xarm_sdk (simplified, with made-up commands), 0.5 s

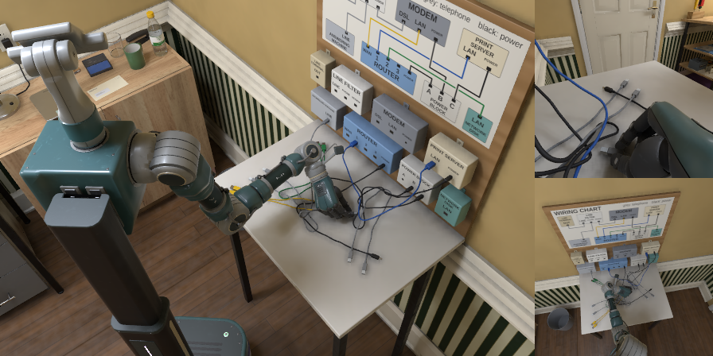R 273 -566 15, -7 -61 -79, -100 5 4, 0, tips 17 36 125, 17 54 126, 7 44 69, -10 40 61, -21 40 55. Base. Camera -626 -485 1248, 64 11 -76, 8 -99 -8
arm.set_servo_cartesian([273.1, -565.9, 14.9, 176.7, -37.9, -90.8])
arm.set_gripper_position(0)
arm.move_thumb(16.6, 35.6, 124.9)
arm.move_index(17.5, 54.4, 126.2)
arm.move_middle(6.7, 44.0, 68.8)
arm.move_ring(-9.5, 40.2, 60.8)
arm.move_little(-20.9, 39.8, 55.0)
base.move(0.0, 0.0, 0.0)

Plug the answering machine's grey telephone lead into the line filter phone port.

arm.set_servo_cartesian([277.9, -548.8, 75.4, 173.2, -36.8, -86.9])
arm.move_thumb(16.6, 47.7, 120.8)
arm.move_index(18.5, 42.5, 121.3)
arm.move_middle(6.7, 44.0, 64.0)
arm.move_ring(-9.5, 40.7, 57.3)
arm.move_little(-21.2, 41.1, 51.4)
base.move(-0.1, 0.1, 0.0)
